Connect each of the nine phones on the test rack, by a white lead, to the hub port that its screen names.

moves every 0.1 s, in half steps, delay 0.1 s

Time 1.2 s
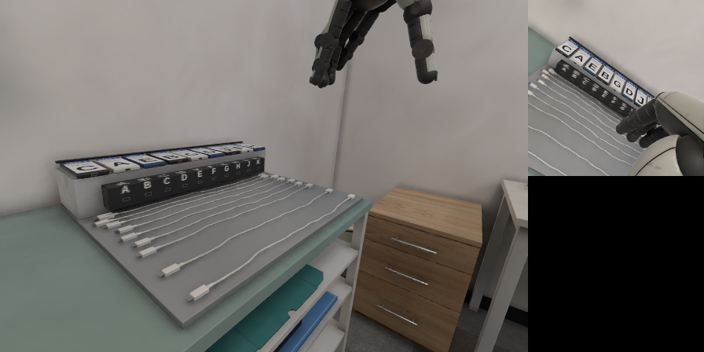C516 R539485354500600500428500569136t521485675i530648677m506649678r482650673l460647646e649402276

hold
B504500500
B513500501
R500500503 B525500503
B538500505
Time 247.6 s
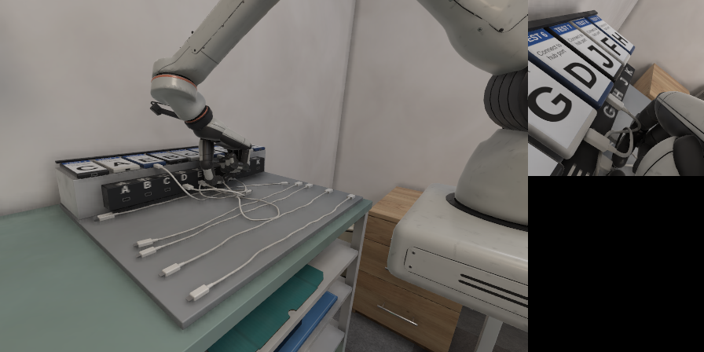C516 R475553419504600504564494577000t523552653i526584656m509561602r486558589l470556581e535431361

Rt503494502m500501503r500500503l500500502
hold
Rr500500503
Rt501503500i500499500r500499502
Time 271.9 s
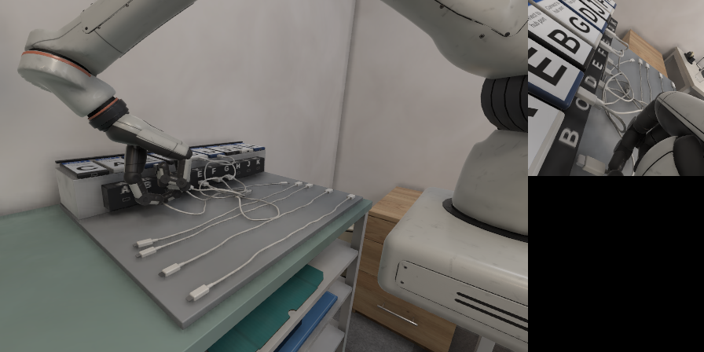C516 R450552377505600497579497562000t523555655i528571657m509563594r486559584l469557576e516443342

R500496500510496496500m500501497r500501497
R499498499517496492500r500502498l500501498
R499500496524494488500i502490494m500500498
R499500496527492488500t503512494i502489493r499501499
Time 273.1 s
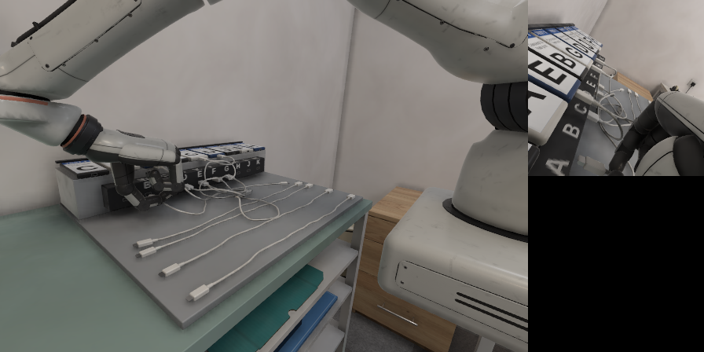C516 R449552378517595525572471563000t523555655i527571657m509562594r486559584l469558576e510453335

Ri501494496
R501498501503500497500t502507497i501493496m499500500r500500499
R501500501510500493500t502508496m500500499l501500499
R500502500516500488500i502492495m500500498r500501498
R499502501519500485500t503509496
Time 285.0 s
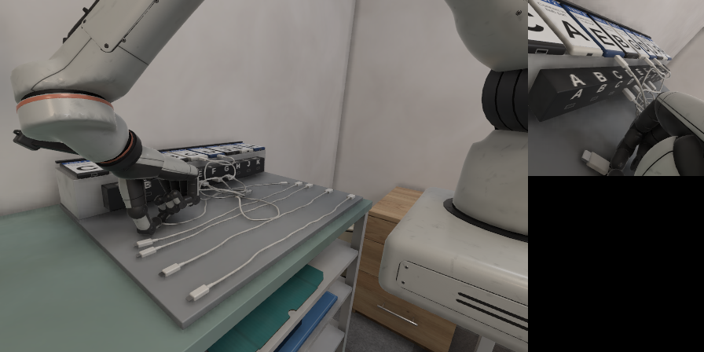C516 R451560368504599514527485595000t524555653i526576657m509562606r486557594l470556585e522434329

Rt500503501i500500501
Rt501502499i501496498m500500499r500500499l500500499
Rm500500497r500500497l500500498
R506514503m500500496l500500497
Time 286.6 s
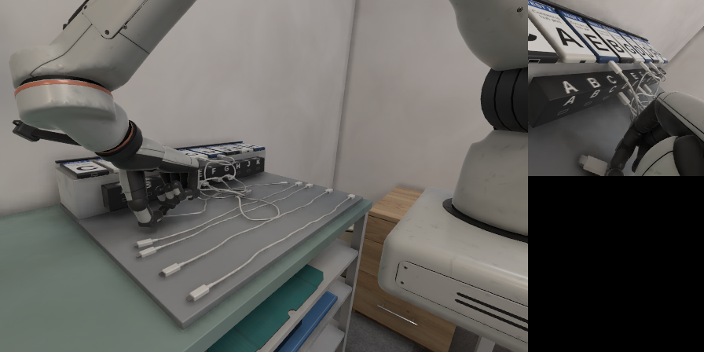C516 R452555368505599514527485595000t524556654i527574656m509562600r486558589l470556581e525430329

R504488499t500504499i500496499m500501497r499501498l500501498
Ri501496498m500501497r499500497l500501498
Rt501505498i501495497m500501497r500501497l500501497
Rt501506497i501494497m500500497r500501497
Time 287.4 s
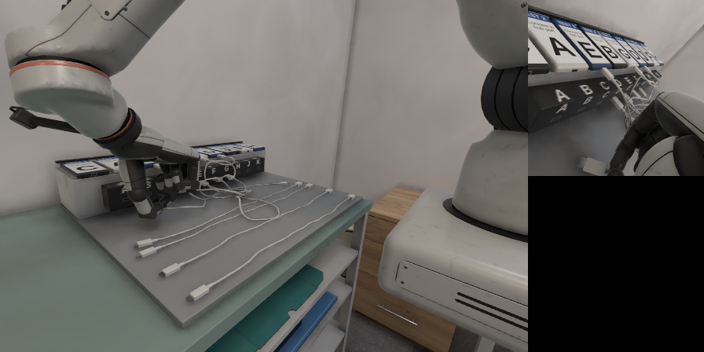C516 R453553368506599514529485594000t524556654i527574657m510563593r486560583l470558575e525430329

R511528498497512500500i502491495m499501497
R509534497497508500500r499501498l500500498
R506524500499504501500t501510495i501490494
R503512500i501491494l501500500
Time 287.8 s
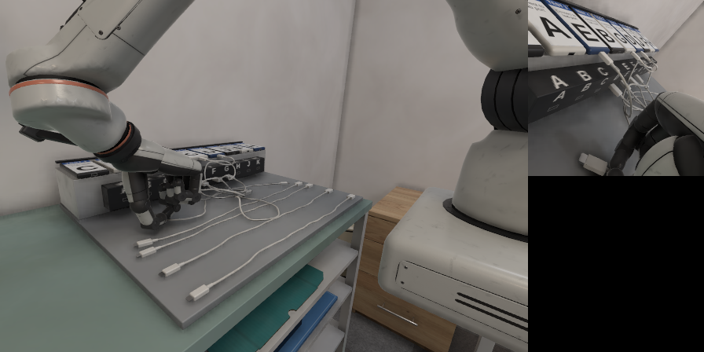C516 R455559367506599512536486592000t525556655i527573657m509564590r486561580l469559573e522434330

Rt501503497i501499497m500500503r500499502l501498503
Rt500493500i499510500m500499507r500497509l501497508
Rt500488501i498514501m500498508r500498508l501498507
Rt500488501i498514501m500499506r500499505l501499505
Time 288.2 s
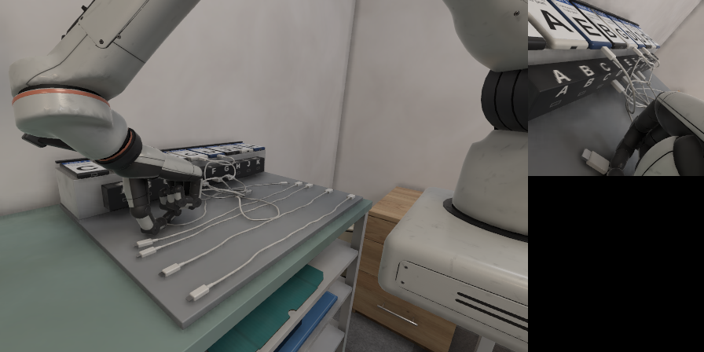C516 R455560367506599512537486592000t525556653i527576655m509564593r486559583l469557576e522434330

Rt500488503m500500503r500500503l501500502
Rt500491502i500502500m500500503r500500503l500500502
Rt500492502m500500503r500500503l500500502
Rm500500503r500500503l500500503
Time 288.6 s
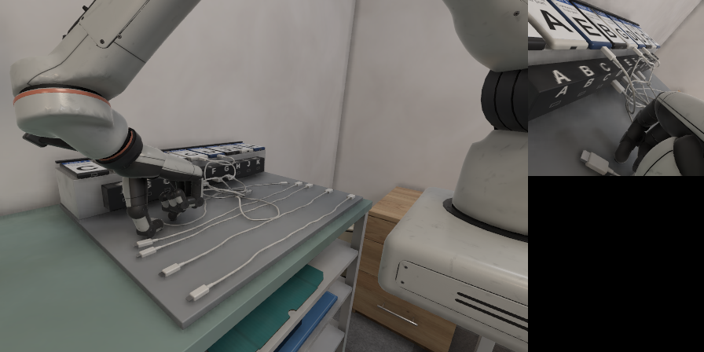C516 R455560367506599512537487592009t525545653i525589656m509562600r486558590l469556582e522434330

Rm500500503
Rt500495503m500500503r500499502l501500502
Rm500500503
Rm500500503r500499501
hold
R503500497t499496503m500500501
R503494497
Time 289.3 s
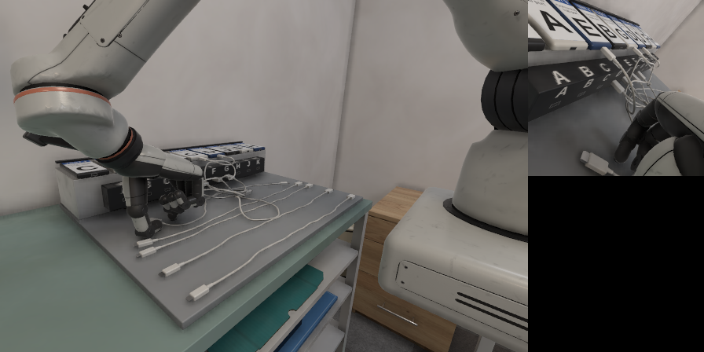C516 R455560367506599512537487592010t525544654i525589657m509562605r486557594l470556585e522433330

R506486497t499503502i500496500
R511474495t500506500
R517464495t501507497i500496498m500500499r500500499l500500499
R520462495t501501499i500499500m499500500r500500501l500499500
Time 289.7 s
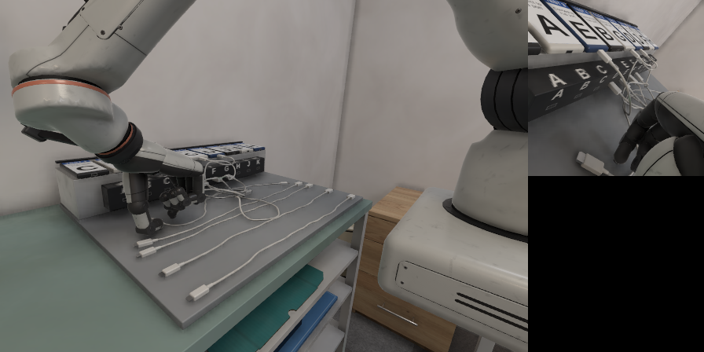C516 R456556366506599512536487592006t524546656i525586657m509562605r486557594l470556585e525430329

R517470495t500500498i500498499m499500500r501500500
R510486496t500504498i501494498m500500497r500501497l501500498
R504496499t499500500i500499500m500500501r500501500l501500500
Rt500501500i500499500m500500501r499500500
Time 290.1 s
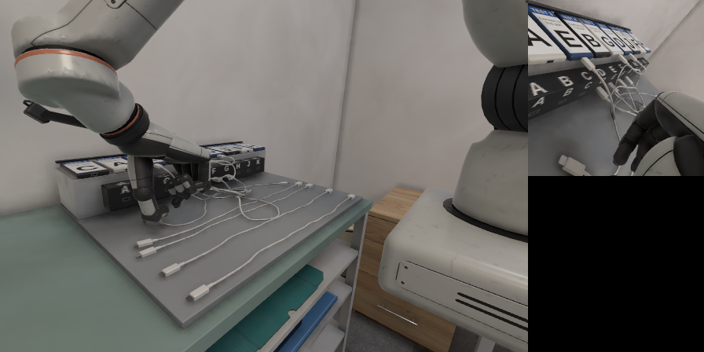C516 R458551365506599512536487592004t524548654i526584656m508562604r486557593l470555584e528427329

Rt500499502i499503502r500499502
R500502503501498499500t500500501
R493512504504494499500
R486522502507490499500i501500500
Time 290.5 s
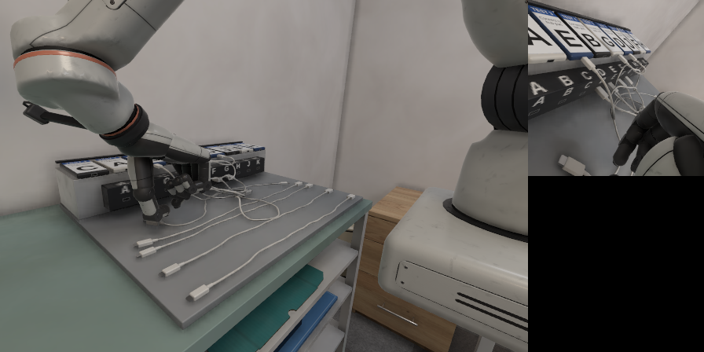C516 R458552366507599513535485592003t524548655i525585657m509561605r486557594l470555584e527429329

R483532502509486497500
R484534504509486497500
R493530501i499500500
R500522500
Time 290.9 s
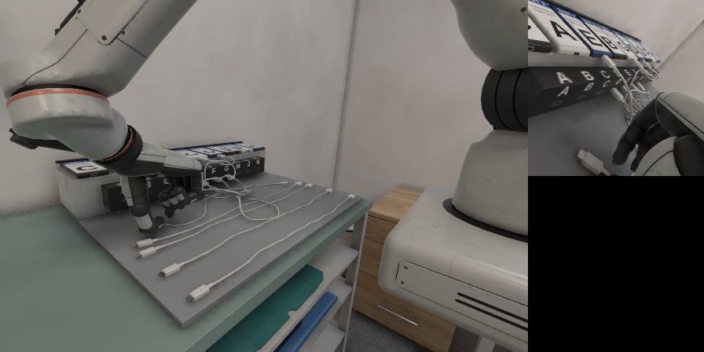C516 R454559367508598519526479594004t524548655i526585657m509562605r486557594l470555585e522434327

R503516500
R504518502
hold
Rt502501503i501495500
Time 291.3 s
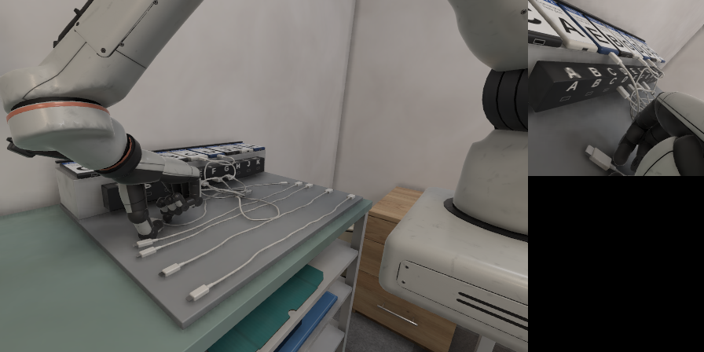C516 R454560366506598518527481595000t523552652i525585657m509562605r486557594l470555585e522434327

Rt501502503
Ri500494500
Rt501501502i500494499
R507516507t501501502i500498500
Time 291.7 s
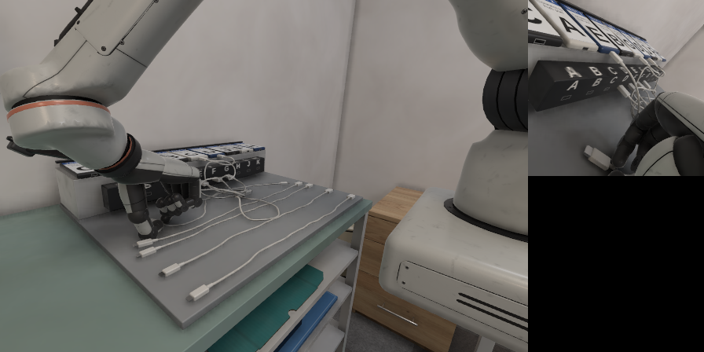C516 R453560366506598518527481595000t523554653i526580657m509561605r486557594l470555585e522434327

Ri500500499
Rt502502502
hold
hold
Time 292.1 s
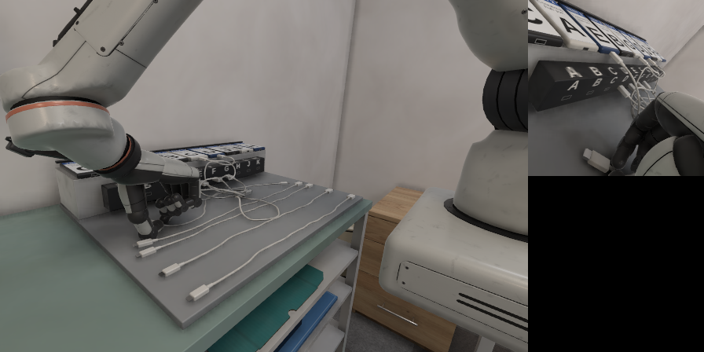C516 R453560365506598518526481595000t523554653i526579656m509561605r486557594l470555585e522434327

hold
Rt502499502i500499500
Rt502506498i501492496m500500497r500501497l500501498
Rt503513495i502486493m500500495r500500496l501500496
Rt504517492i503484490r500500496l501501496
Ri503488493m500500495r500500496l501501496
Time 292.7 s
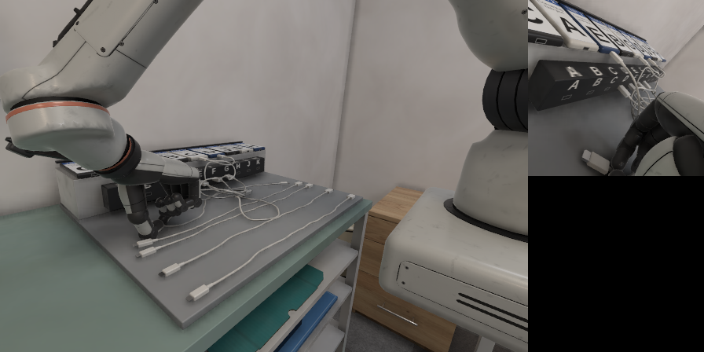C516 R453560365506598518526481595000t523555652i527574654m509561601r486557591l470555582e522434327

Rt504517493i502488493m500500496r500500496l501501496
Ri500488493m500500496r500500496
Rt504515494i502489494m500500496r500501496l500501497
Rt504513496i502492496m500500496r500501496l500501497
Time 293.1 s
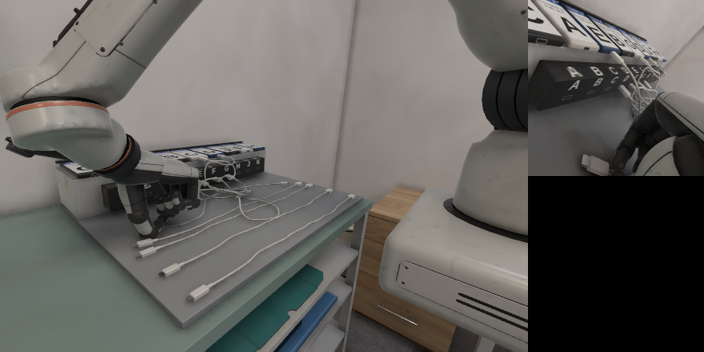C516 R453560366506598518526481595000t522555652i527573654m509562596r486557586l471557577e522434327

Rt504510497i501494497m500501497
Rt502507498i499497499r499502499l500501499
Rt502504499i499499500m500501502r499502501l500500501
R508512509t502502500i499501501m500500504r499501503l500499503
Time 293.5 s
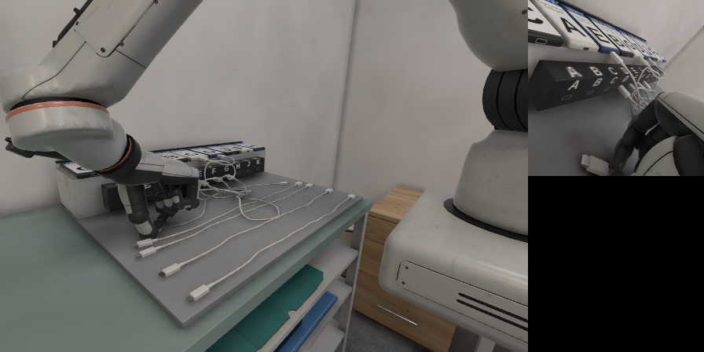C516 R453560366506598518526481595000t522555653i527573654m509562593r486558583l470558575e522434327

R508502509m500500505r500499504l501499504
R508492506m500500504
R506480503t501503500i500499500m500500503r500500502
R504470499t501503499i500497499
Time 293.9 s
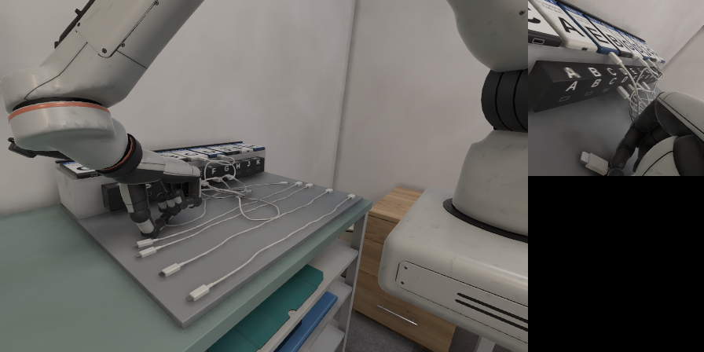C516 R454559367507598519526480594000t524556653i527575655m509562598r486558587l470557579e523433327

R506464497t501504499m500501500
R507466496t501504498i501496498m500501498r500500498l500500499
R504480499t501505498i501495498m500501496r500501496l500501497
Rt501506498i501494497m500500496
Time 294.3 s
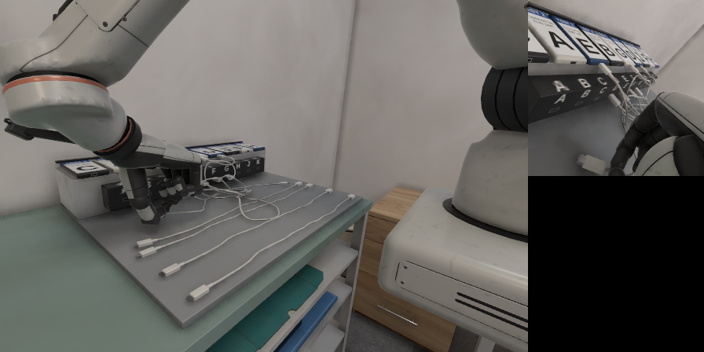C516 R455552366507598519526480594000t524557653i527575656m509563597r486558587l470557579e526430327

Rm500500496r500501496l500501497
R503498500t501507497i501493496m500501496r500501497l500501497
R504496502t502508496r499501497l500501497
R506492500501504501500m500501497r499501497
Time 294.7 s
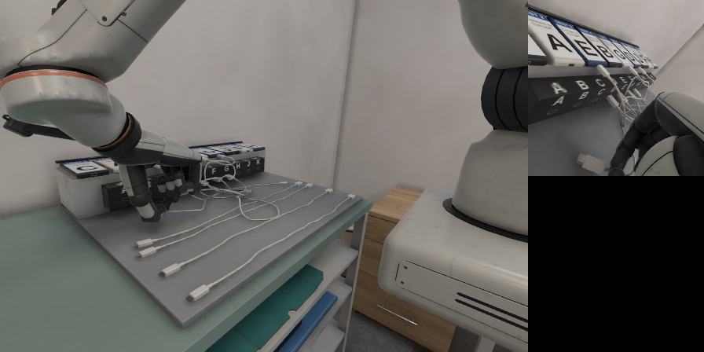C516 R455552366507598519526480594000t524557654i527575656m509563592r486560582l469559574e526430327

R508486500503510500500r499501498
R514480498504518502500
R520478495506524500500i502492496r500501499l501500499
R526480490506530500500t502510495i502490494
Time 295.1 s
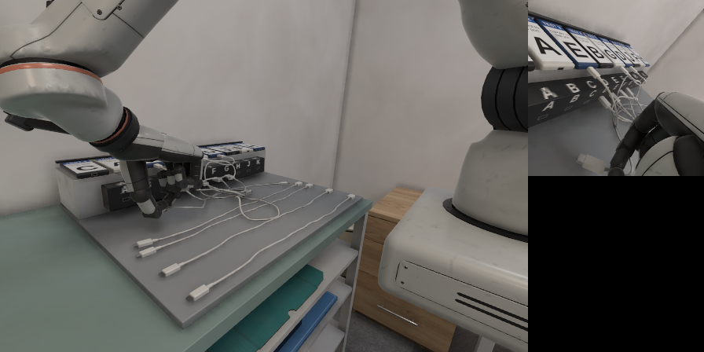C516 R456550366508598521534478592000t524557654i527575656m509564590r485560580l469559573e526430327

R523486489508532500500t502512495i502489494
R514496495508534500500t502512494i502488493
R501506504507534499500t502513494l500500501
R484512521509532497500t503514493i503486492m500499501r500500501
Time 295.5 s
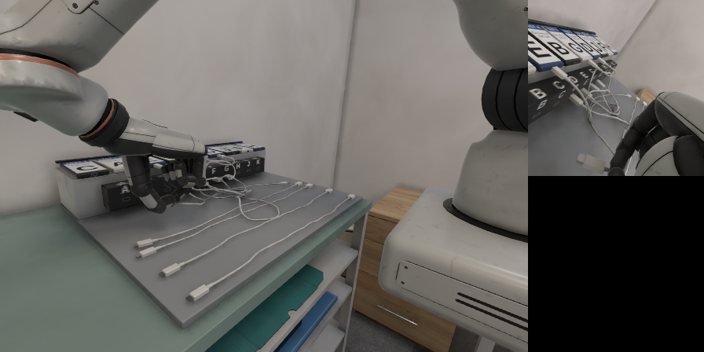C516 R461547364513596524557473578000t524558654i526575657m509564589r486561580l469559572e521436327

R472514532506528497500
R469516537504524499500t503515492i503485491m500500502l501500501
R469514540504516499500t503516491i503484490m500500501
R472514537503508500500t503517491
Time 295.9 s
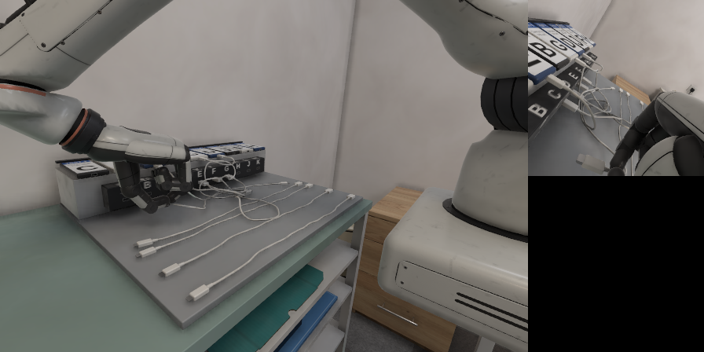C516 R455550371520595525571469563000t524558655i527575657m509563591r486561581l469559573e512450332

R479510530501504501500i502483489
R487506521t502517490i502482488m500500499l501500500
R493504512t502517490i502481487r500500499
Rt503516491l500500499
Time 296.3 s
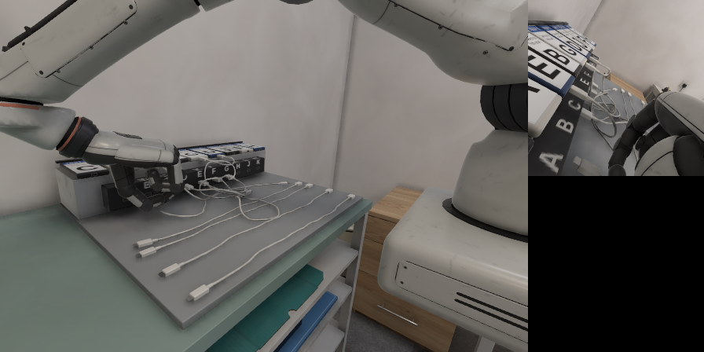C516 R450552377521595525573468561000t524560653i528574657m509563591r486561581l469559573e509456334

R501498501i503481488m500501499l500500499
hold
Rr500501499
Rm500500499
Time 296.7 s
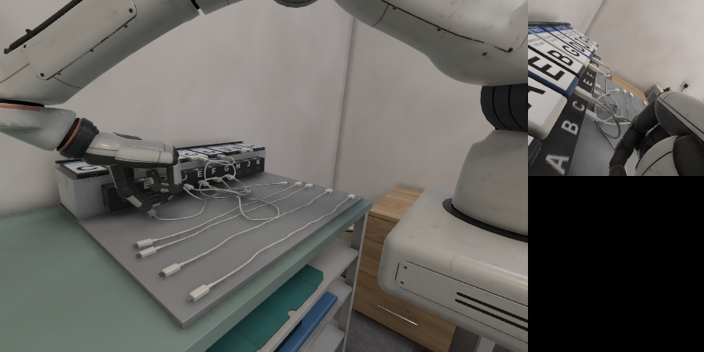C516 R450552377520595525572468561000t524560653i527574657m509564590r486561580l469559572e509456334

Ri503482488
R502498496496498501500t503511493i502487491m500499502r500499502l501499502
R502496490491498505500t501498498i500500496m500498509l501498505
R502494484484498509500t500488501i499511500m499499510r500497507l501498507
R502492479477496513500t500486502i498513501m499500509r500497512l501497509
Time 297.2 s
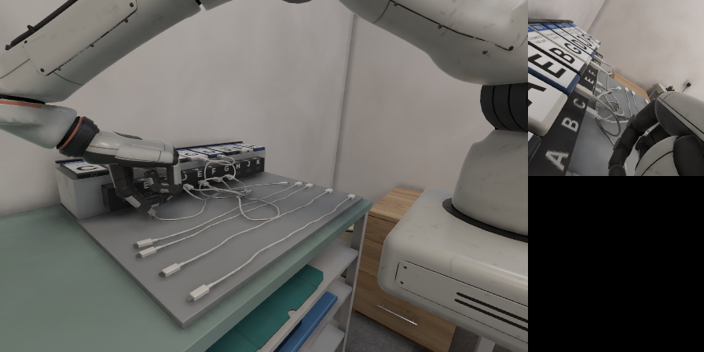C516 R450552375518596521573473563000t524559652i528575656m509562595r486560582l469558575e511452335

R502492482478496512500m500500508
R502492487483496508500t500495501i499504500m500499507l501499505
R500496494
R501496499t500501500i499499500
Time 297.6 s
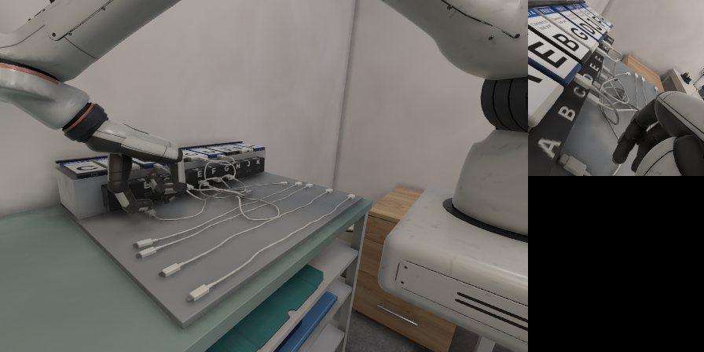C516 R449552371511599509572486568007t524546654i526587657m509562604r486557593l470555583e514446335

hold
Rt500502500
hold
R497506506
R493516512499498501500
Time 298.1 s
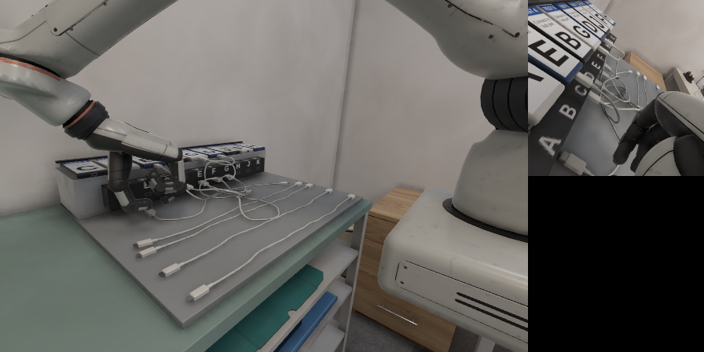C516 R449551371510599508572487568005t524548654i525586657m509562606r486557593l470555584e514446336

R488528517499496501500
R487532518500496500500
R491532511
R498526504
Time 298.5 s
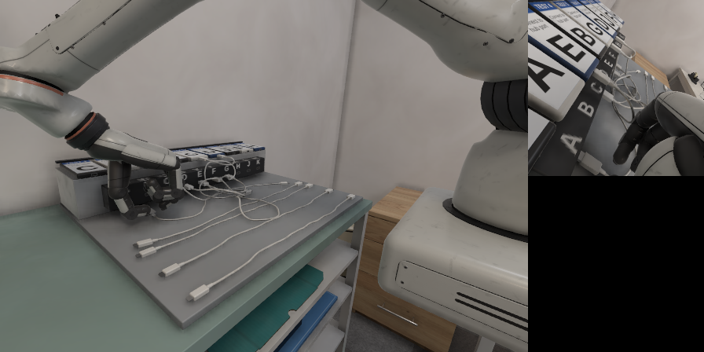C516 R446557374510599508571487570005t524548654i525586657m509562606r486557593l470555584e512450337

R501516501500498503500
R503514500i500499499
R504514502t501497502
Rt501500501i500495498m500500498r500500499l500500499
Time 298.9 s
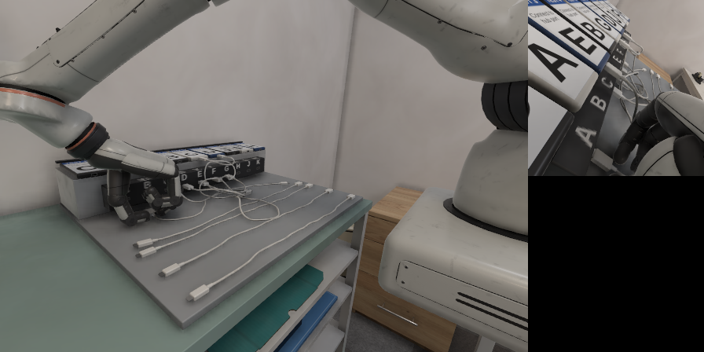C516 R445560375509599508570488570003t523550652i525587657m509562606r486557593l470555584e511452337

Rt502506499i501490496m500500496r500500496l500501497
Rt503512496i503484493m500499495l501500496
Rt503515495i503484492m500500495r500500496l501501496
Rt502513496i502488495m500500495r500500496l501501496
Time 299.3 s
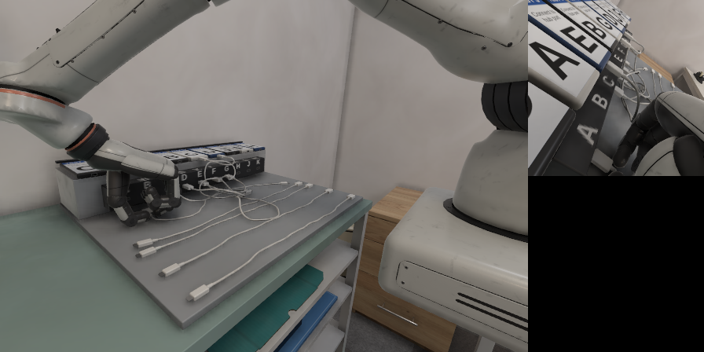C516 R445561374509599508570489571000t524555650i527576652m509561601r486557590l470556581e511452337

Rt502510498i501492497m500500495r500500496
Rt502508499i501494498m500500496r500501496l500501497
Rt502506500i501495499m500501496r499501496l500501497
Rt501504501i500497500r499502498
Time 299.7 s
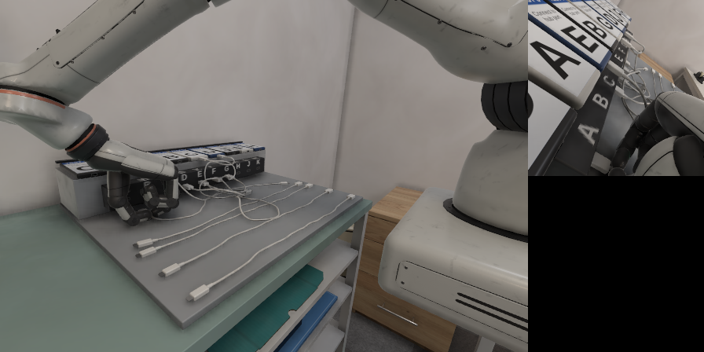C516 R445561375509599508570489571000t524556651i527575653m509561595r486558585l470557577e511452337

Rt501501502i500500501m500501500r499501500l501500500
Rm500500503r500500503l501499503
Rm500500505
Rr500500503l500499503
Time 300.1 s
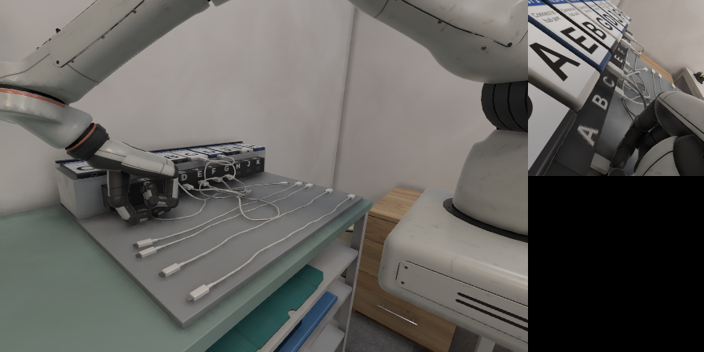C516 R445561375509599508570489571000t524556652i527576655m509562595r486558586l470557577e511452337

R507502502
R507494502m500500502r500500502
R507484502l501500501
R506472500i500499500
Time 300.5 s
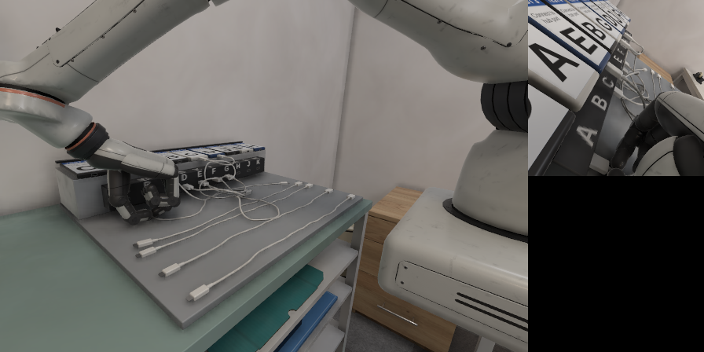C516 R445560375509599508570488570000t525556653i527576655m509562599r486558588l469557580e511451337

R506464497t500502500i500498500
R507462496t499499501i499501501m500500506r500499505l500499505
R507474496t500503501i500497501
R504488499
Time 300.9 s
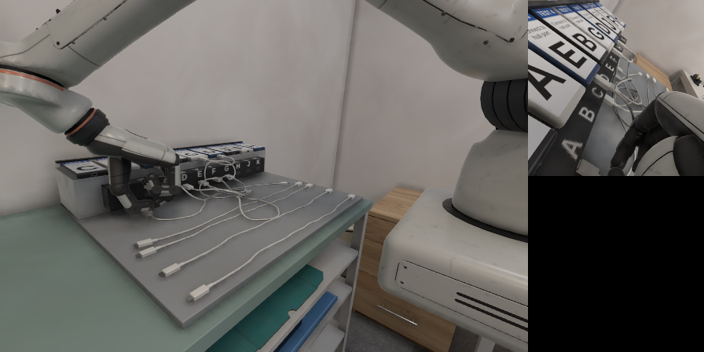C516 R446553374509599508570488570000t524556654i526576656m509561602r486557591l470556583e513447337

R503498500t500504500
Rt500502500i500498500
Rt501506496i501493496m499500499r500500499l501500498
Rt501510494i502490494m500500497r500500497l501500497
R504496499501500499500t501505496i501495496m500500498r500500498
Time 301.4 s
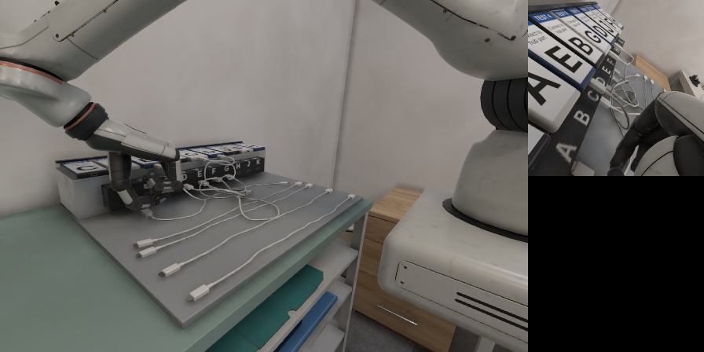C516 R446552374510599508570488570000t524558655i526575657m509562604r486557593l470555584e513447337

R506494495503500497500t500496499i500504499m500500501r499500500l500500501
R510494490503500497500t500490501i499510500m499500503r500500502
R512494489503500497500t500490501i499511501
R512496492m500500501
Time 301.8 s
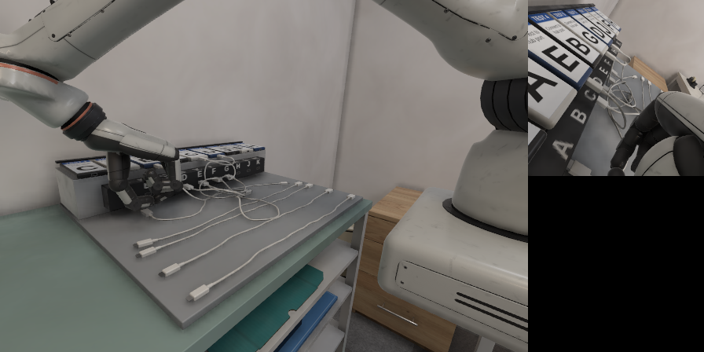C516 R447552373511599509570486570000t524555654i526578656m509562605r486557592l470555584e513447336

R509498495r500500501
R506498497
hold
Rt500501500
